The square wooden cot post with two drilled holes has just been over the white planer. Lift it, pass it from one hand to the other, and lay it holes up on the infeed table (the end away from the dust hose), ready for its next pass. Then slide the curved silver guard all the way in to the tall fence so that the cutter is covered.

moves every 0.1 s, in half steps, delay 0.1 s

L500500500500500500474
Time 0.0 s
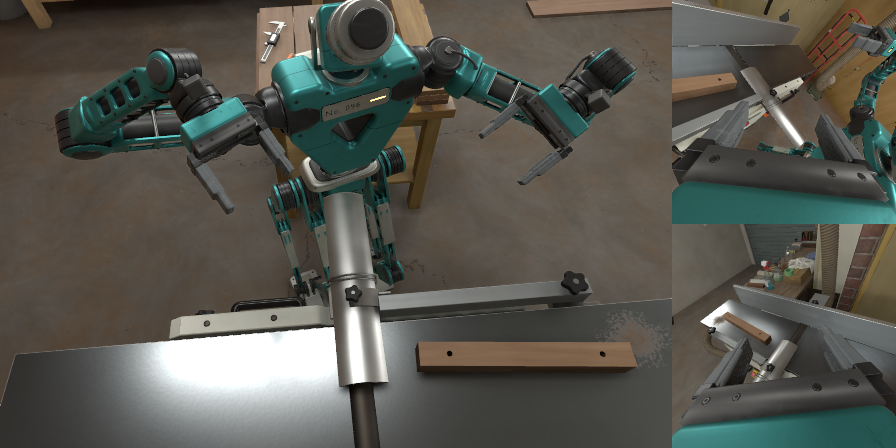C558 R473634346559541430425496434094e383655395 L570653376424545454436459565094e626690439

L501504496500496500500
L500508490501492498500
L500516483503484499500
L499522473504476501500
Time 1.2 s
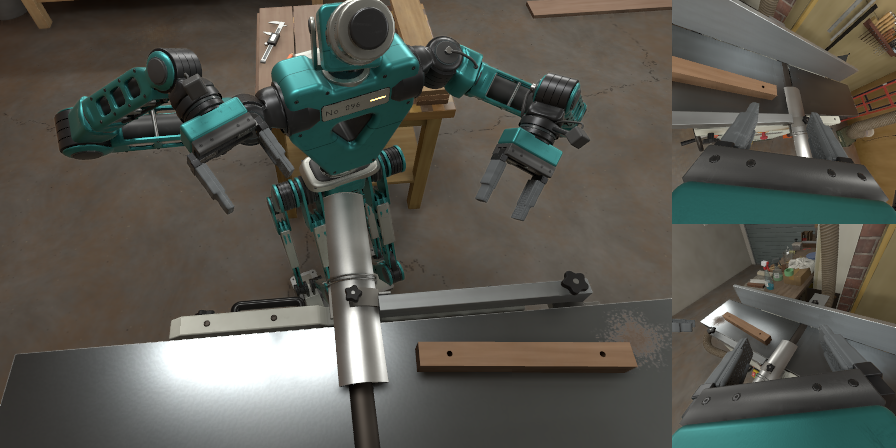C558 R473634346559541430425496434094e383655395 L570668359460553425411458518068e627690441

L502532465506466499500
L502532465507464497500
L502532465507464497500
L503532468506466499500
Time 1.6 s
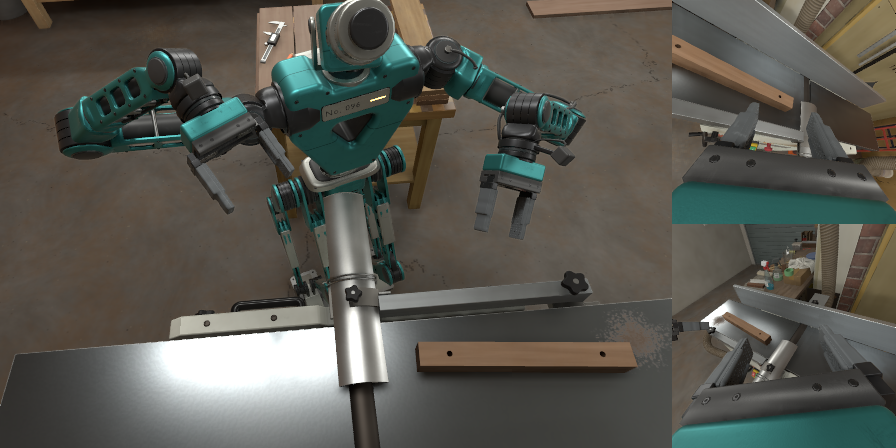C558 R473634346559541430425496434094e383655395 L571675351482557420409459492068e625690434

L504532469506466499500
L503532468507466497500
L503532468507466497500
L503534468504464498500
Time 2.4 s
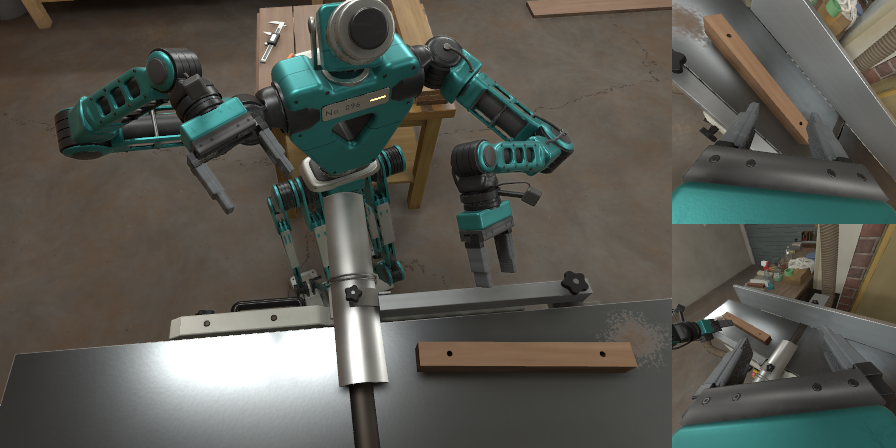C558 R473634346559541430425496434094e383655395 L572690336526564427426465443068e612689415

L500532471506466499500e468474461
L500532471507466497500e464474461
L502532472507466497500e461472461
L501532474506466499500e459478465
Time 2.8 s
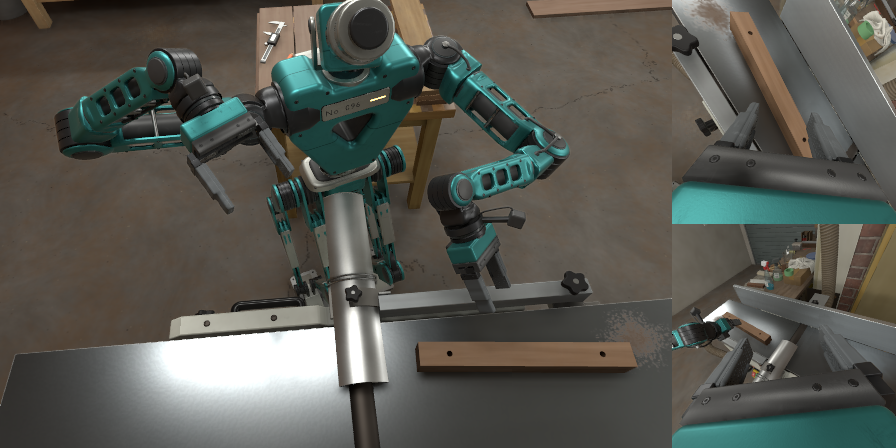C558 R473634346559541430425496434094e383655395 L572697330545566440444469423068e605683406

L499530473506466499500e453476463
L499530473507466497500e447478464
L499532473506466499500e443480466
L496532473506468499500e438480467
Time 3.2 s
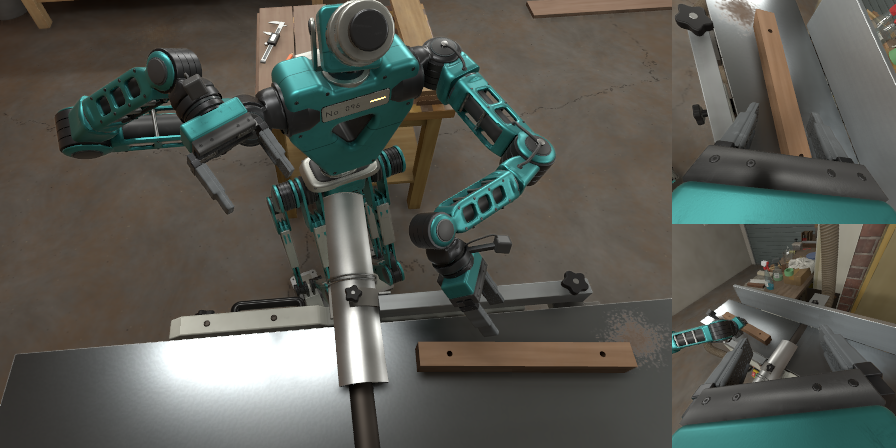C558 R473634346559541430425496434094e383655396 L572704324560568458466474410068e594678398

L498530474504468498500e434486469
L499528477504470498500e433490474
L498524482504474498500e438492482
L499518484503478499500e442490485
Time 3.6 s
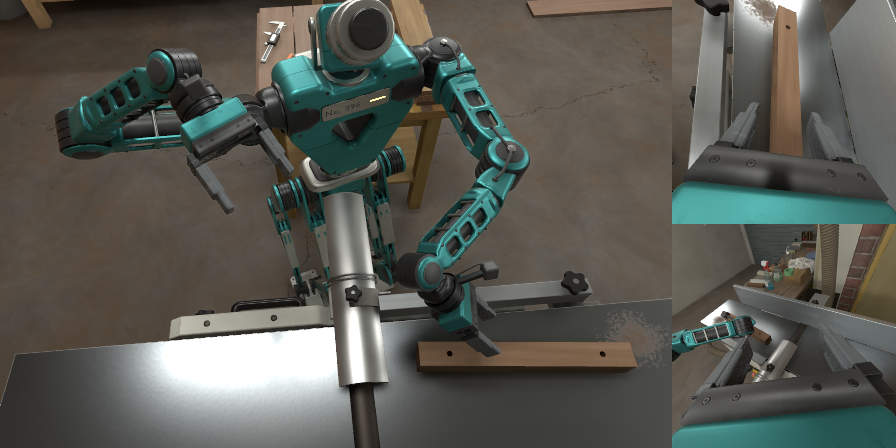C558 R473634346559541430425496434094e383655395 L572711318569568476489478403068e580674391

L499514487503484499500e450490488
L498508492503490499500
L499504497
L501502498500498500500
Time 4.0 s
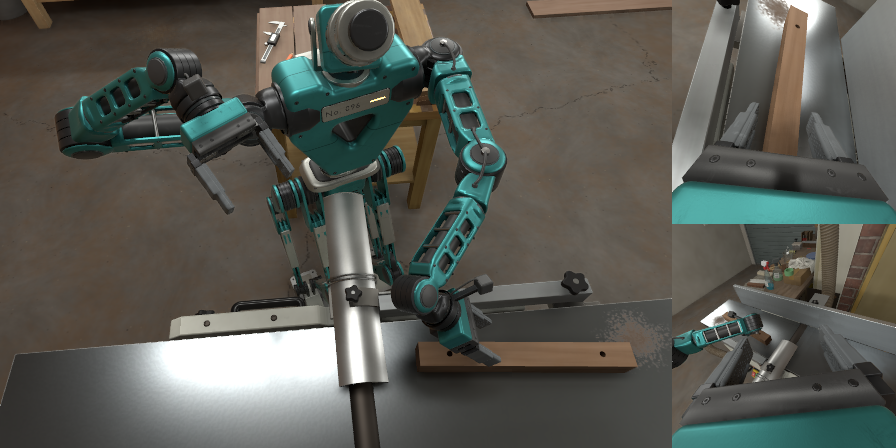C558 R473634346559541430425496434094e383655396 L571713316572568485499480402068e568673388

hold
hold
L500502500
L511510495
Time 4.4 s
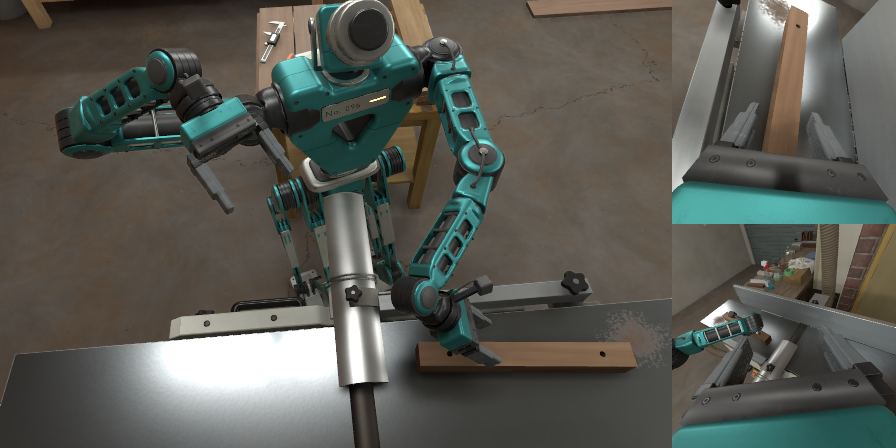C558 R473634346559541430425496434094e383655396 L571714316572568486500480402068e567673388

L521520490
L528532490
L531540490
L528538490
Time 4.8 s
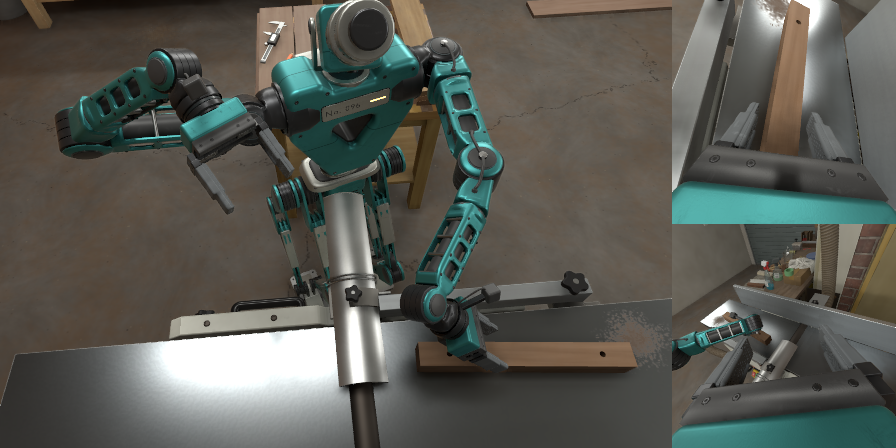C558 R473634346559541430425496434094e383655396 L575718314572568486500480402068e568675388

L521532495500498500460
L514522497500500500460
L508514498500500500460
L506508499500500500460
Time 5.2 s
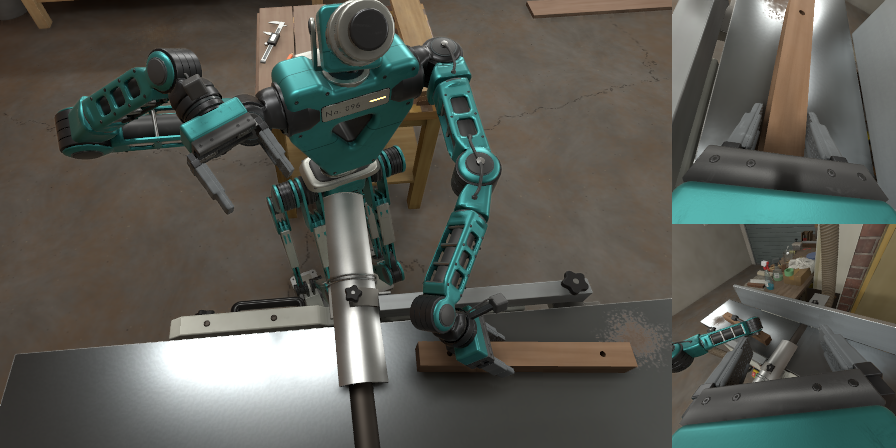C558 R473634346559541430425496434094e383655396 L581725313572568486500480402055e568679389

L501508498499500502490
L500508500500500500490
L500508500500500500490
L500508500499500502490
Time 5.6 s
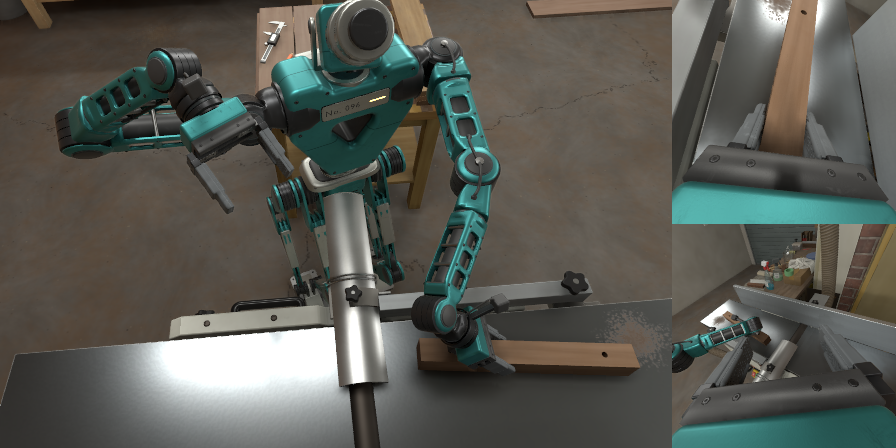C558 R473634346559541430425496434094e383655395 L581725313572568487501480402051e567679389

hold
hold
R504504498500498500484 L499492504500504500500
R508508496501494503500 L499472509500506500500
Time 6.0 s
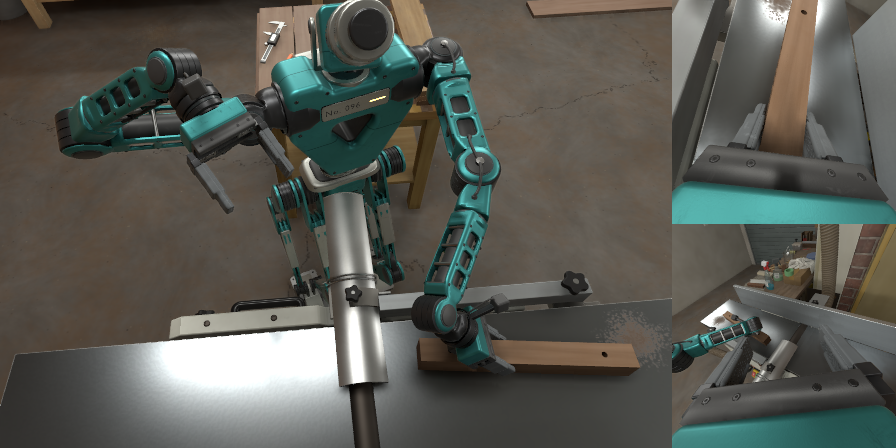C558 R473634346559541431425496434094e383655395 L581725313572568486500480402051e567679389

R512512496501490506500 L499438512498508499500
R514514497501488506500 L495416518498512499500
R518520495501486506500 L490410525501520496500
R522524493501482506500 L484416530502528494500e559440523
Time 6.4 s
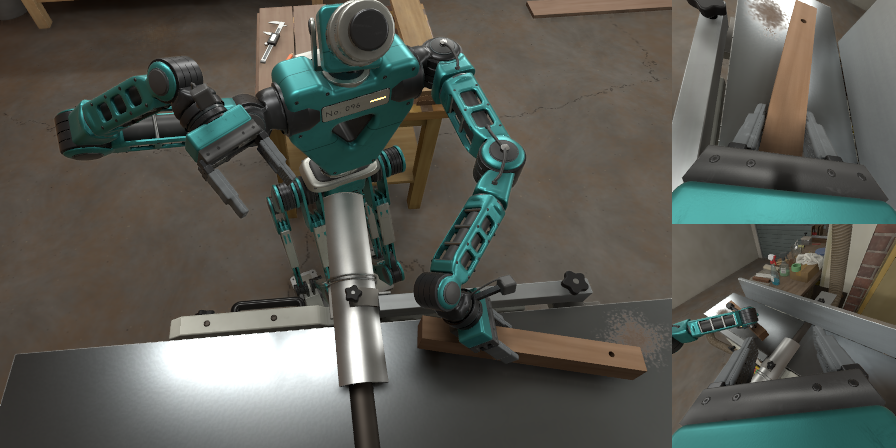C558 R476637345563544436431494428078e383655395 L580712316570568480492479403051e578673390

R522526493500480507500 L477434533502532494500e554448524
R523528494502478508500 L477454533502532494500e546462524
R524528493502478508500 L474470531503534492500
R524528490502480508500 L472478530503534492500
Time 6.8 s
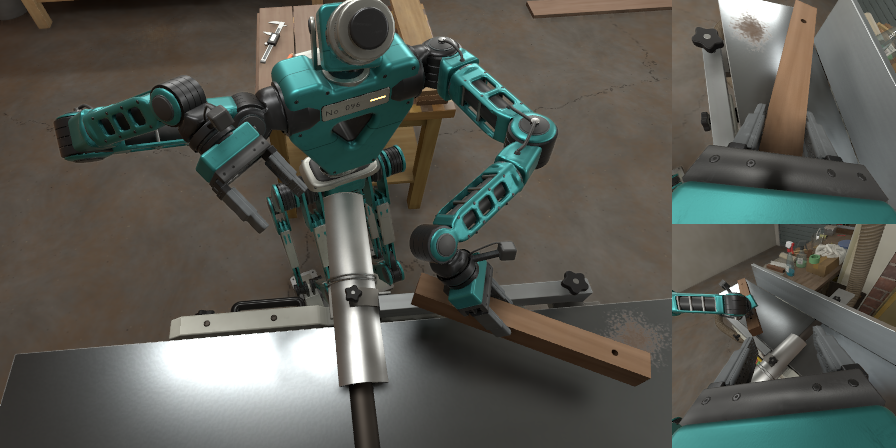C558 R481642343569548445441492419078e384655393 L576701323566566465470481407051e590663396

R523528491502480508500 L471484531502534494500
R524528493502478508500 L472488530502534494500
R524528493502478508500 L471494529500534493500
R522528493502480508500 L471496529500534493500
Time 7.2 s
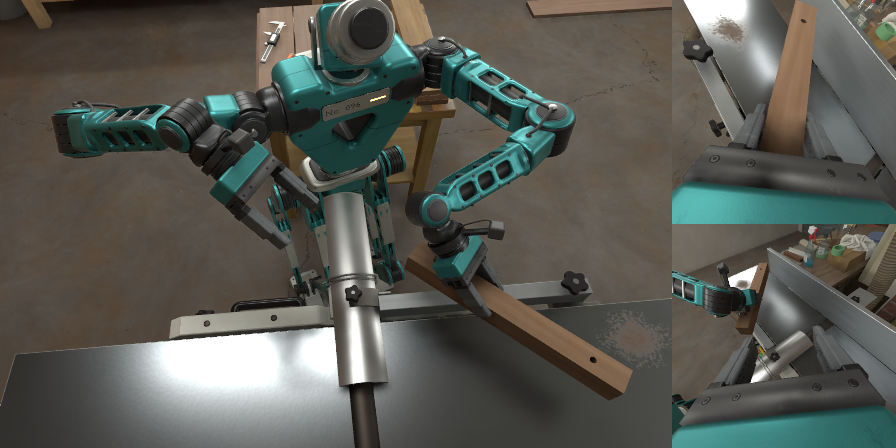C558 R487649341574554459458489410078e385651392 L569698330556564447442485420051e598659401

R523528494500480507500 L469498527502534494500
R523528494502478508500 L469498527502532494500
R522528493502478508500 L470498526502532494500
R522528493502478508500 L471498521502534494500
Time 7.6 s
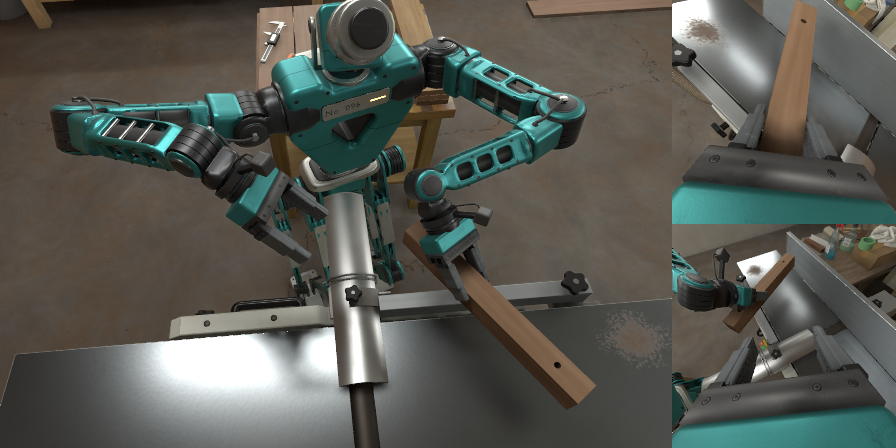C558 R492655340576558471472488405078e388645389 L563698336544563437424489436051e604659405

R523526491502480508500 L472498520502534494500
R523528491500480507500 L473498518501534496500
R522528493500478507500 L473496515498534496500
R522528493502478508500 L472498512499534494500e518494520
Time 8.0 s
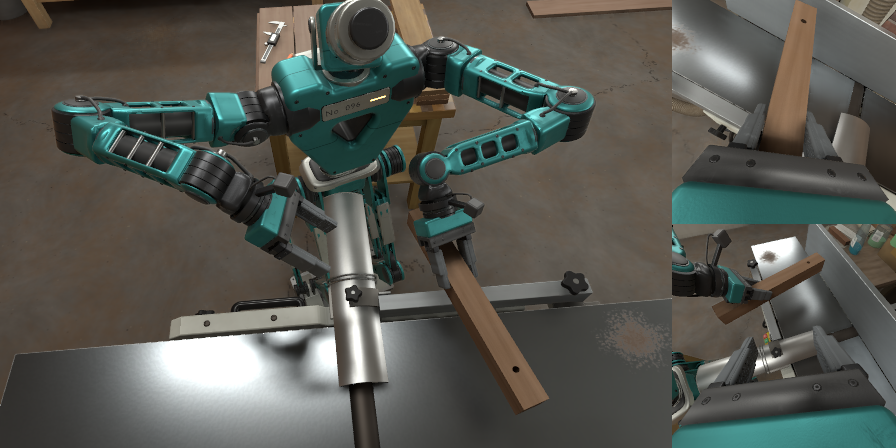C558 R497662337575564485491487401078e393640384 L556698341525563427408493462051e609658409

R522528493502480508500 L473498511501534496500
R520526492502480508500 L474498509499534497500e520510521
R520526492502478508500 L474498506498534499500e521520519
R522528493502478508500 L475498505499534497500e519514518
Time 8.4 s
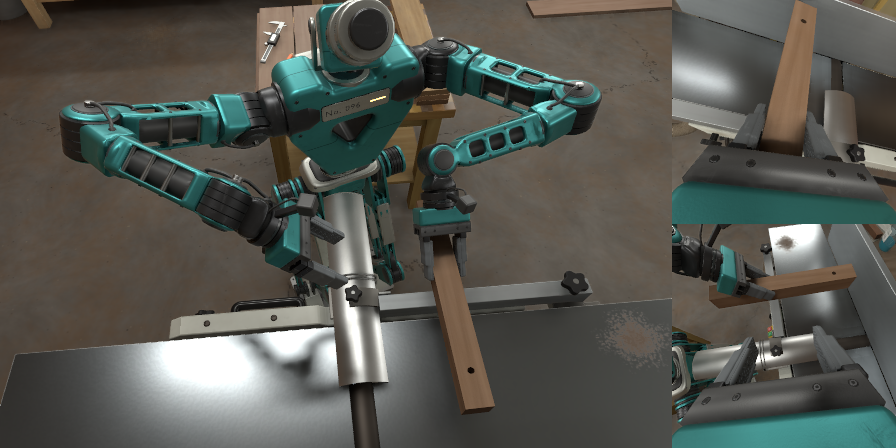C558 R502668335572569498509489401078e400637378 L550698343506563423401496489051e613659414

R522528493502480508500 L476496503498532496500e516502518
R520528492502480508500 L476498503498532499500e514500519
R520528492502478508500 L477498501498534499500e514502519
R520526492500478507500 L478496500498534499500e513504516
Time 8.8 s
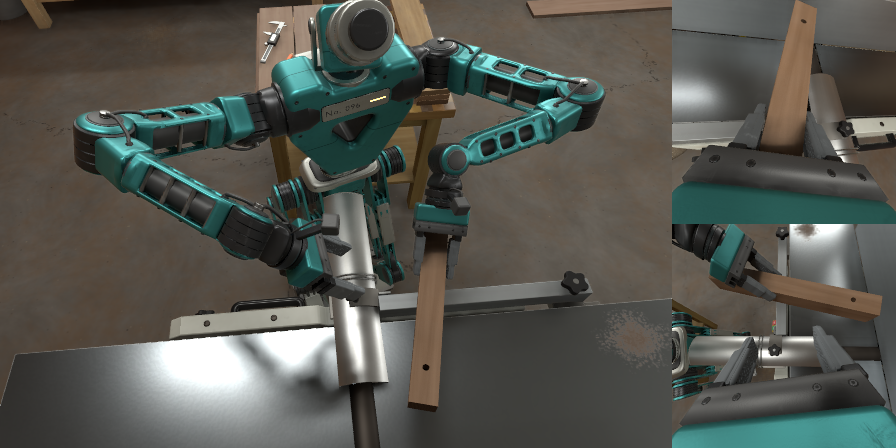C558 R507675333567574511526491404078e409635370 L544698343486564424401497516051e617661418

R520528492500480507500 L478498497498534499500e509504511
R520528492502480508500 L479498495498534499500e508502510
R518528491502480508500 L481498496497534501500e503502507
R518524491502480508500 L480496494497534501500e502500504
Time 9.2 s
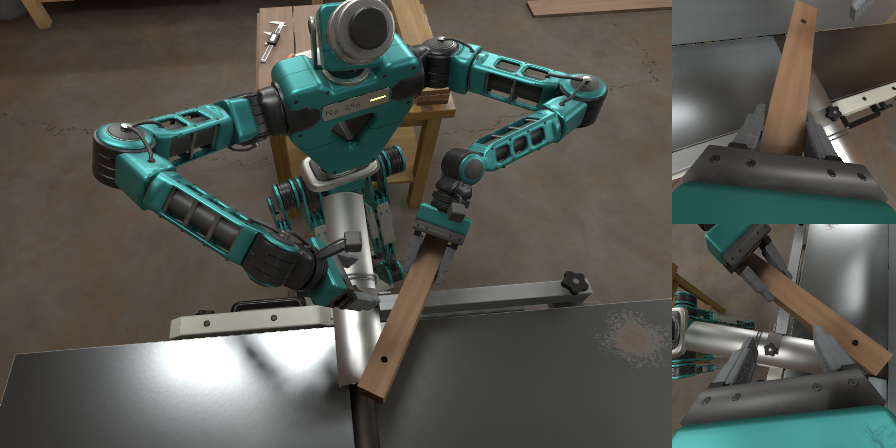C558 R512681332559578522542494409078e418634363 L539699343466565431409498542051e619661421

R517522492500482507500 L481496492497534501500e498500499
R515522493500484507500 L481496492497532501500e496502495
R513518495501486506500 L483496493497530501500e494508491
R512516496501488506500 L485496494497528501500e496510492
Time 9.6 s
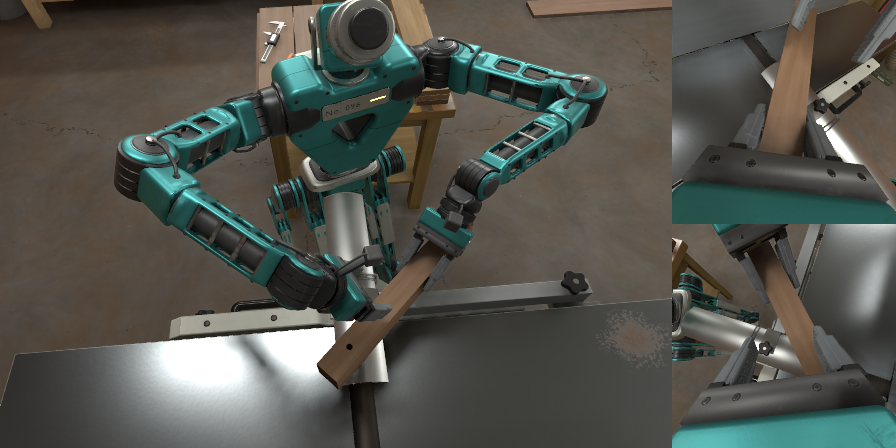C558 R515686330551581530554498416078e428635358 L535698341449564443424498565051e619661421

R508514496501490503500 L487496494496524502500e497512493
R508510496501492503500 L492496494496518502500
R504506498501494503500 L493496495497512501500
R503504499 L496498499499508502500
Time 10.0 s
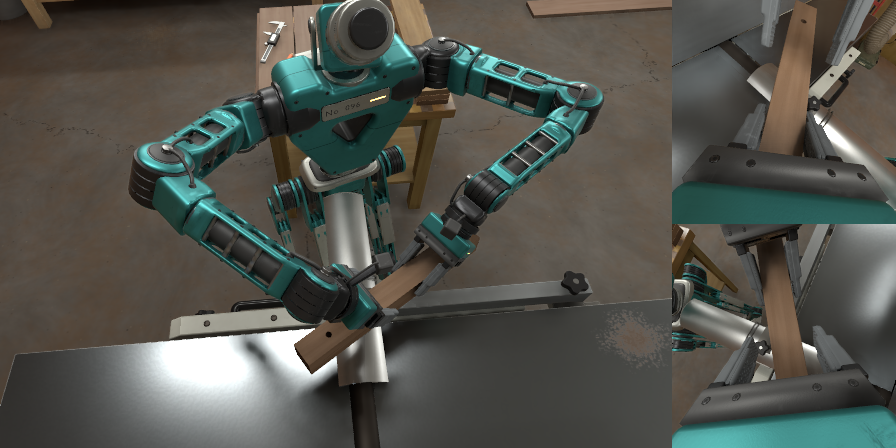C558 R517689329546582535560500420078e434637355 L532698340440564452436498577051e618664419

L497498501498506503500
hold
R500500500
R500500500
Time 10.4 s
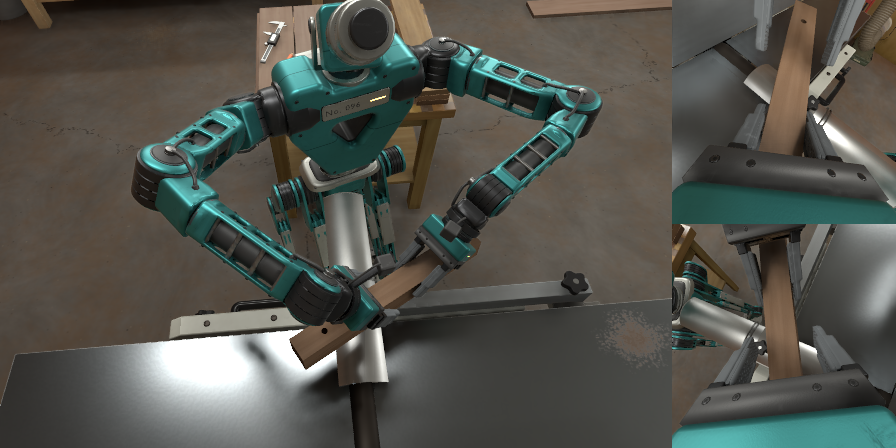C558 R518689329546582535561500421078e435637355 L532698340438563454439498579051e618665418

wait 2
R510506510499502502496 L500496500
R519514518499504502500
R526524522497504501500
R526534522497504501500
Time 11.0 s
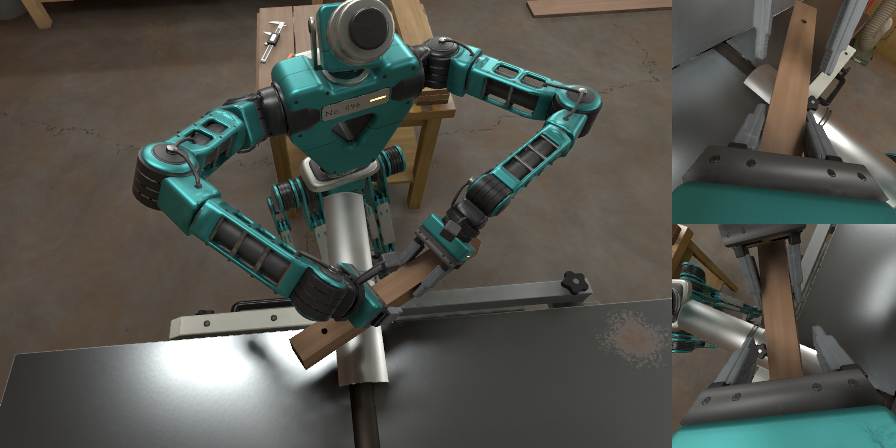C558 R520691331546582534560500420074e436636355 L532698340438563454439498579051e617665418

R521536519
R514532512499502502460
R508524506500500500460
R507516505500500500460
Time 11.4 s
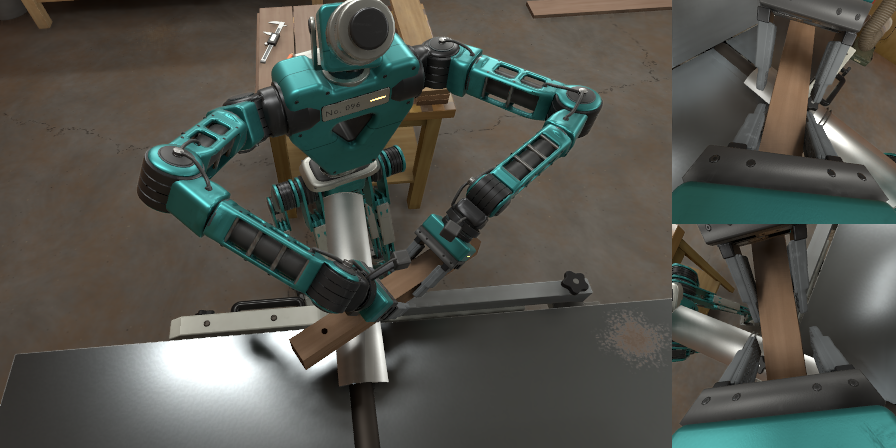C558 R524698334546583532558499418065e438637354 L532698340438563454439498579051e617665418

R503508502500500500460
R502502501500500500490
R502500501500500500490
R502500501500500500490
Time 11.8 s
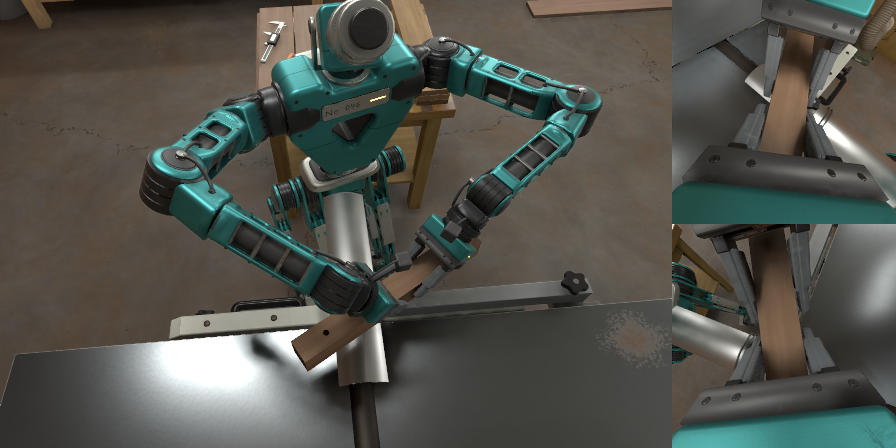C558 R525700335546583532558499418051e438638354 L532699340438564454438498579051e617665418

hold
hold
hold
hold
L500498500499500502500
hold
hold
hold
L500498500
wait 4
L500500500500500500520
hold
hold
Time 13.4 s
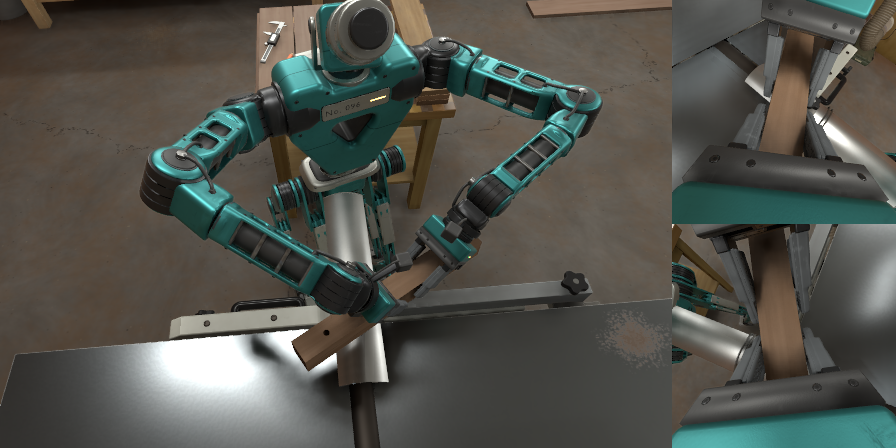C558 R525701335546583532558499418051e438638354 L532699340438564454438498579051e618665418

hold
hold
hold
L502494504
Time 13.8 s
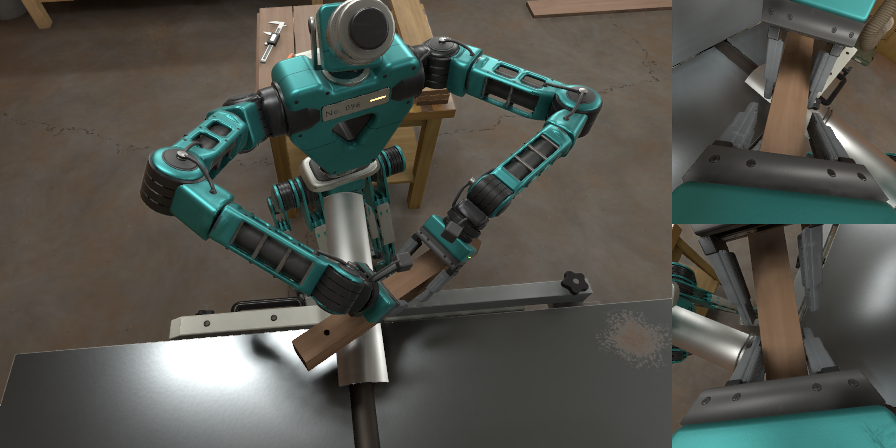C558 R525701335546583532558500419051e439638354 L532699339438564454438498579071e618665418

L504480508500502500500
L511462512
L519448518
R491498496500502500500 L525442527504500501500
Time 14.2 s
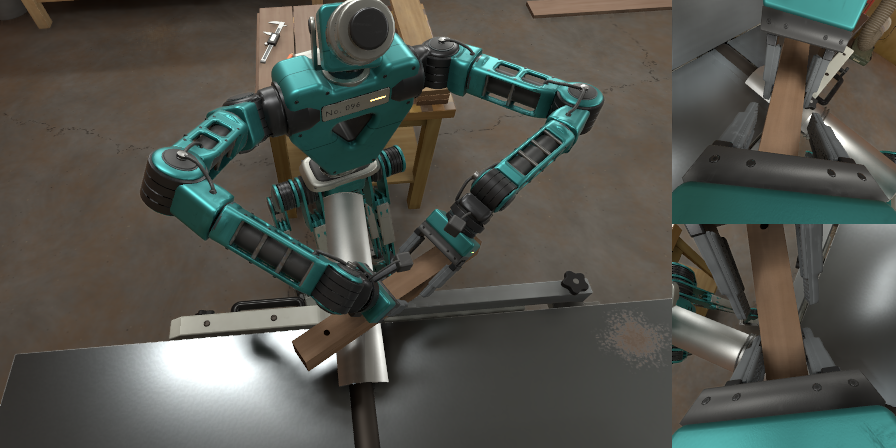C558 R525701335546583532558499419051e439638354 L533694341438564454439498579071e618664419

R477498491500504500500 L523442540513498502500
R458498483501506498500 L516454547522498503500
R438498474501510498500 L505476549528498505500
R423500467500514500500 L496494545531496504500
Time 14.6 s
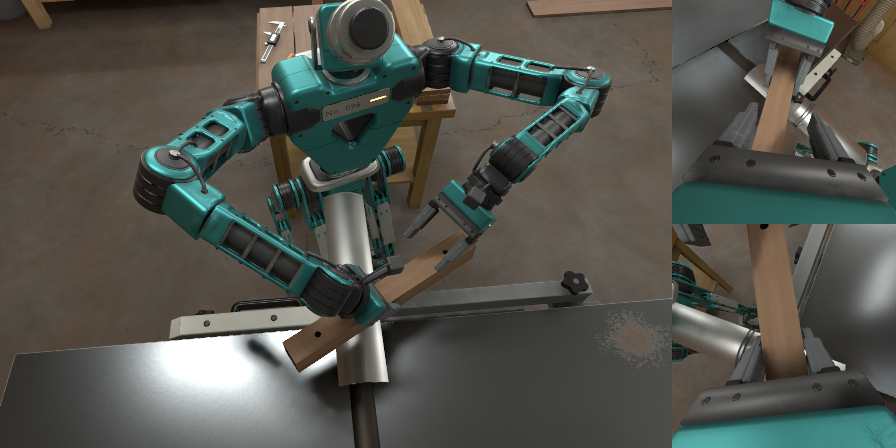C558 R520701333547583531556499417051e434638354 L538682349438567459438490578071e621659425

R414500463500514500500 L492502543531496504500
R408500464501514498500 L491506545531496504460
R408500461500516500500 L490510544531496504460
R408500461500516500500 L487514547530498506460
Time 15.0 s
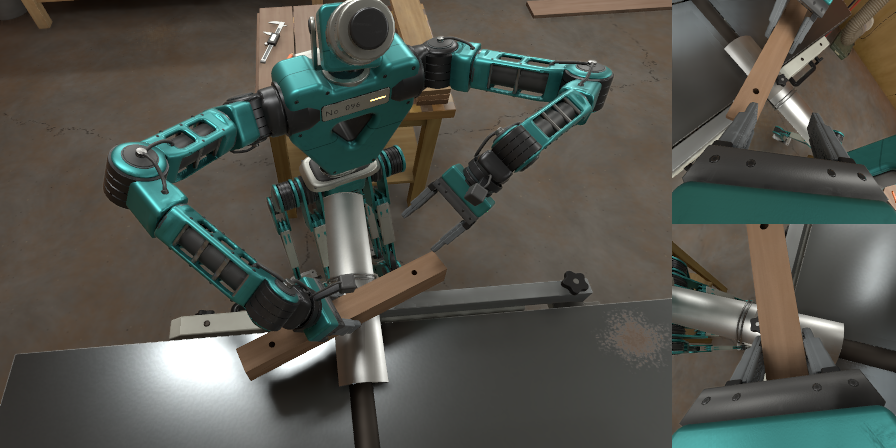C558 R502701325550583526546499411051e420641359 L537682359436573474437469571071e622657426

R408498461500514500500 L486518553530498506460e503496507
R408498461500514500500 L484522559531496504460
R408500461500516500500 L482526565531496504460
R409500460500516500500 L479532570531498504464
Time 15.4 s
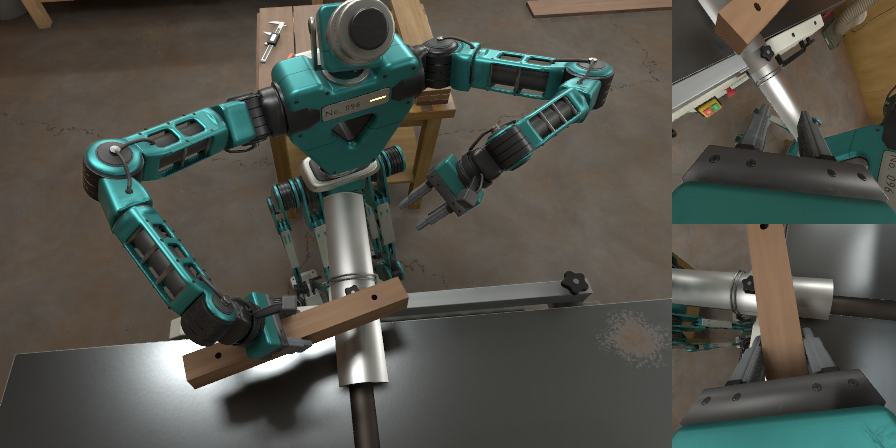C558 R481702317553583520536499407051e409645364 L534686371434574490436451560036e622657428

R411500461501516498500 L477538576531498504500
R408500461501516498500 L475542580528496505500
R408498461500516500500 L473544578525496505500
R408500461500514500500 L474546577524498504500
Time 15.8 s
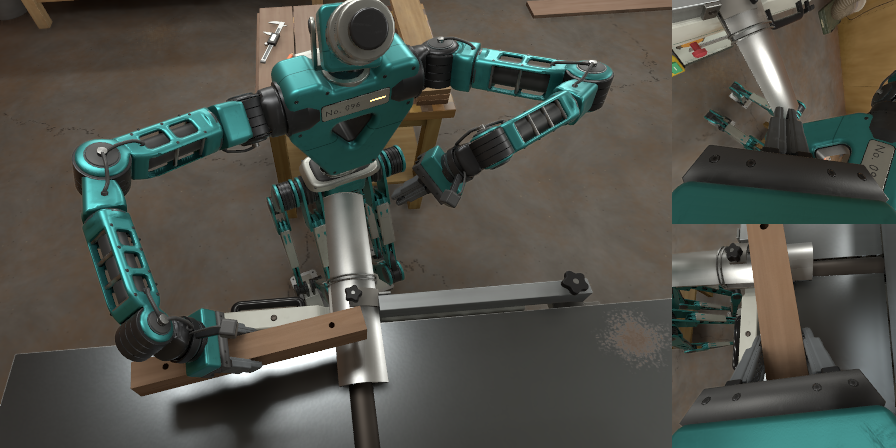C558 R463703309555582514525500403051e402649368 L530693385432573504437438547005e624660430

R411506461500514500500e493520500 L474546577522500503500e506514509
R418520464500514500500 L473548576519498504500
R429540469500512500500 L474546574519498504500
R448554477500508500500 L473550571519498504500
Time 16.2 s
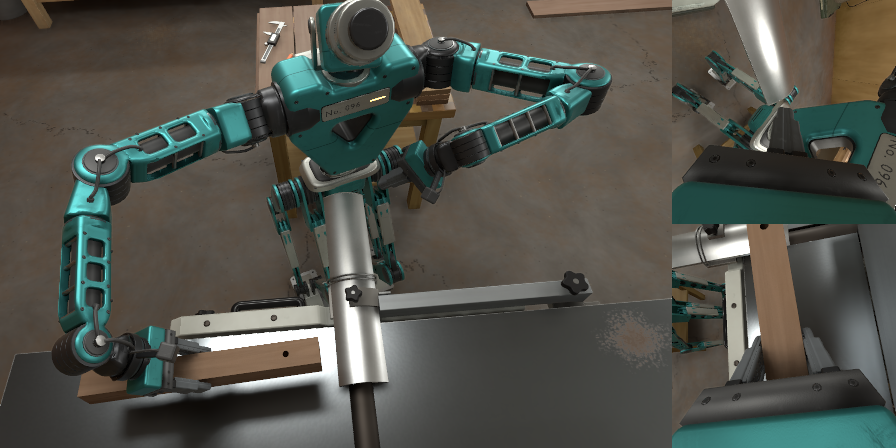C558 R440705300557582508513500401051e400653368 L523705405429569516438429533000e626664432

R465560484499504502500e512514486 L469556563518498502500
R480558491499502502500e513510485 L466558547513500502500
R489552495e513510485 L466558525507500500500
R492546497e513508487 L469552510
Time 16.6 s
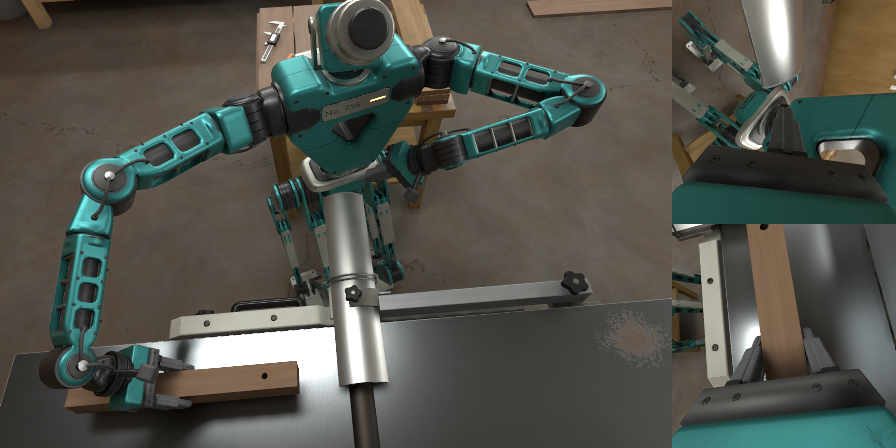C558 R431718296557582505509500400051e402657365 L516717418428565524439424522000e625670429

R494536498e513504487 L474544502
R496526499e512502489 L481534499500500500500
R498516499e507504493 L487522498
R497514501500500500520 L491512499
